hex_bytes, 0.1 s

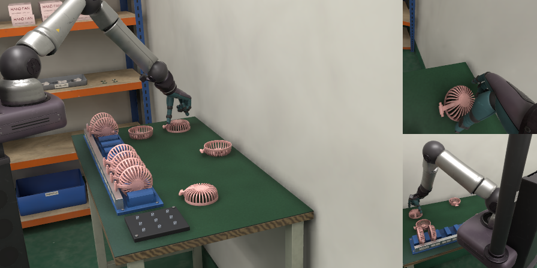R -123 577 1901, 0 100 1, 60 0 80, 72, tips 15 -12 123, 15 105 124, 6 44 74, -10 40 66, -22 39 59. Base. Camera 1408, -2 32 95, 100 5 0

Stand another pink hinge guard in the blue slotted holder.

8067FD84880080080040C800800800800800800800800800800800800800800800800800800
